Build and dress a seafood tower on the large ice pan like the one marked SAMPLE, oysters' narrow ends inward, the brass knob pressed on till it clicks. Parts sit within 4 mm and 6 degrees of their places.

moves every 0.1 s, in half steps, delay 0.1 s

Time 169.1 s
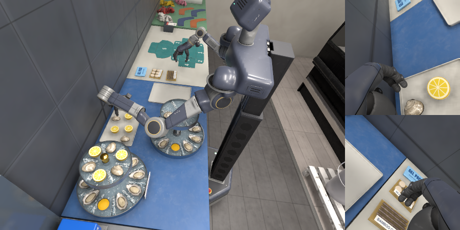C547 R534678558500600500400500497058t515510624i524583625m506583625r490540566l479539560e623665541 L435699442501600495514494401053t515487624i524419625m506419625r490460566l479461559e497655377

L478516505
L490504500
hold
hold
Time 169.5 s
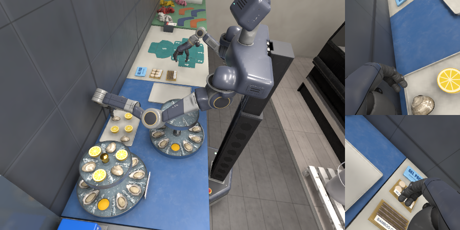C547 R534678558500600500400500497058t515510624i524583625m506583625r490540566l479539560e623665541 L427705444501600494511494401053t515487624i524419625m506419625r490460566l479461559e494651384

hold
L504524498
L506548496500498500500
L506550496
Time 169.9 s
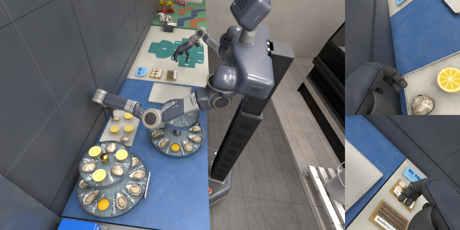C547 R534678558500600500400500497058t515510624i524583625m506583625r490540566l479539560e623665541 L427706444500600495511495401053t515487624i524419625m506419625r490460566l479461559e495652385

L504538498
L502526498
L502516498t500495500i500504500m500504500
L502508500t500489500i500511500m500512500
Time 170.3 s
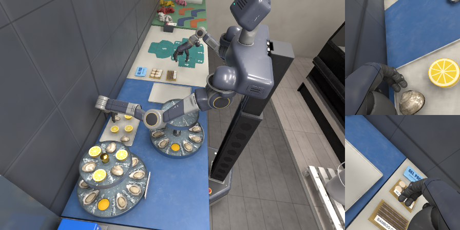C547 R534678558500600500400500497058t515510624i524583625m506583625r490540566l479539560e623665541 L428717443501600494512494401053t515487624i524419625m506419625r490460566l479461559e496655387

L502504500t500495500i499502500m500502500
Li500502500m500502500
L502500498i500501500m500501500
L502500498t500496499i500505499m500505499r500500499l500500499
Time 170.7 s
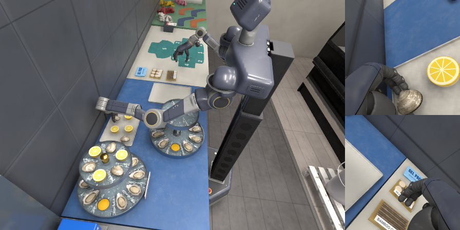C547 R534678558500600500400500497058t515510624i524583625m506583625r490540566l479539560e623665541 L428718444500600495512495401041t515480624i524425625m506425625r490460566l479461559e496655388

Lt501491498i499506499m500506498r500500497l500500497
Lt501489498i499506499m500506498
Lm500505499r500500497l501500497
Li499506499r500500497
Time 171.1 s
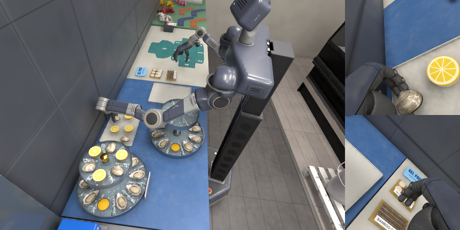C547 R534678558500600500400500497058t515510624i524583625m506583625r490540566l479539560e623665541 L428718444500600495512495401037t515479624i524427625m506428625r490460563l479460557e496655388

Ll501499498
Lr500500497l500500498
L504496498e496492498
Lr500499497l500500498e496492498
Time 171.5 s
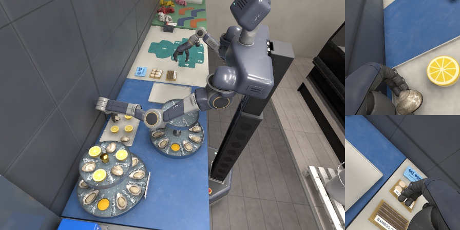C547 R534678558500600500400500497058t515510624i524583625m506583625r490540566l479539560e623665541 L428718444500600495512495401036t515479624i524427625m506428625r490460560l479460554e496655388

L502498498
hold
Lr500499499l500499499
L502494500
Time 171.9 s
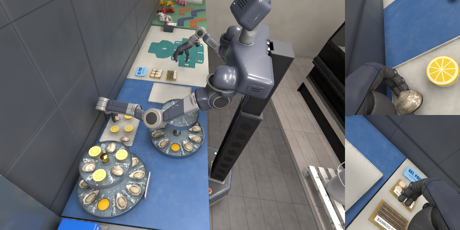C547 R534678558500600500400500497058t515510624i524583625m506583625r490540566l479539560e623665540 L428718443500600494512494401036t515479624i524427625m506428625r490459557l479460552e496654387

L502488498
L502474498t500490499r499499499l500499499
L502458498
L502442498
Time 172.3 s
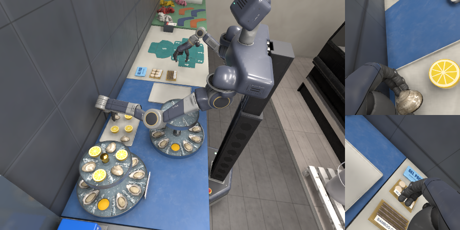C547 R534678558500600500400500497058t515510624i524583625m506583625r490540566l479539560e623665540 L428714444500600495512495401036t515479624i524427625m506428625r490458556l478458551e496654386

L504428498
L502414498
L500404498
L502402500e482458488
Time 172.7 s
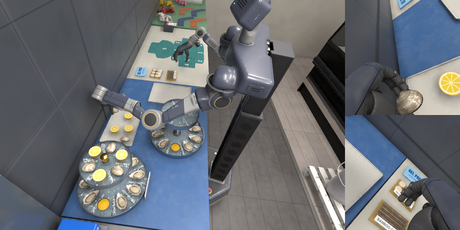C547 R534678558500600500400500497058t515510624i524583625m506583625r490540566l479539560e623665540 L428700444500600494512494401036t514479624i524427625m506428625r490458556l478458551e494651382

L502400500
L502398498
L502398498
L502406498
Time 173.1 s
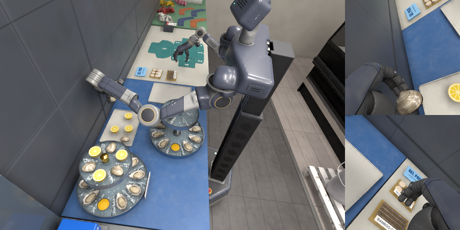C547 R534678558500600500400500497058t515510624i524583625m506583625r490540566l479539560e623665540 L428675444500600494512494401036t514479624i524427625m506428625r490458556l478458551e491641380

L504418500
L502438500e490460504
L502460500
L502478498
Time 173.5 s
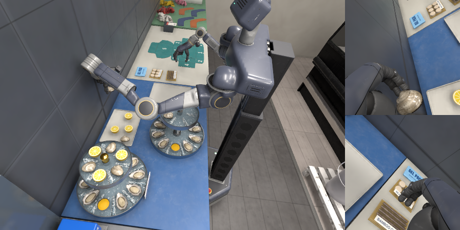C547 R534678558500600500400500497058t515510624i524583625m506583625r490540566l479539560e623665540 L428660444500600494512494401036t514479624i524427625m506428625r490458556l478458551e488632380

hold
L502498498
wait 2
B500500504
B500500515
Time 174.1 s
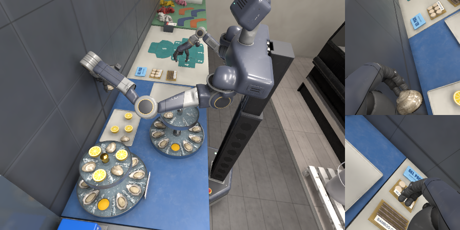C547 R534678558500600500400500497058t515510624i524583625m506583625r490540566l479539560e623665540 L428657444500600494512494401036t514479624i524427625m506428625r490458556l478458551e488630380

B500500530
B500500545
B500500557
B500500564
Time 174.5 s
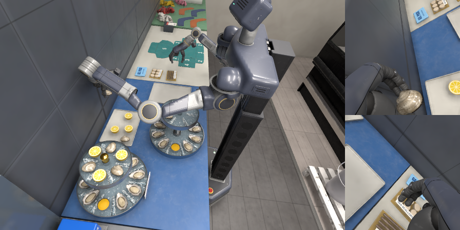C547 R523678552500600500401499489058t515510624i524583625m506583625r490540566l479539560e614665542 L428657430501600494520494402036t514479624i524427625m506428625r490458556l478458551e493630371

B499500566
B499500565
B500500561
B500500552
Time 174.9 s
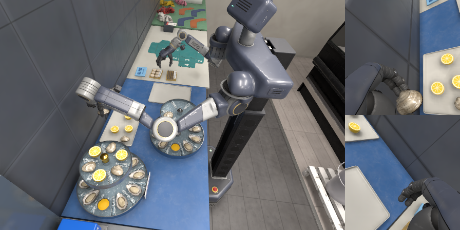C547 R501678535500600500405500469058t515510624i524583625m506583625r490540566l479539560e592665544 L432657395502600495539494408036t514479624i524427625m506428625r490458556l478458551e508631352

B500500539
B500500524
hold
hold
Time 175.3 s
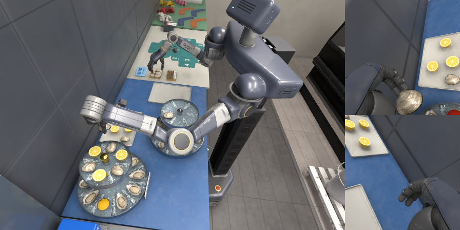C547 R489678522500600500410500457058t515510624i524583625m506583625r490540566l479539560e578665542 L439657374503600495551495414036t514479624i524427625m506428625r490458556l478458551e519631341

hold
hold
hold
hold
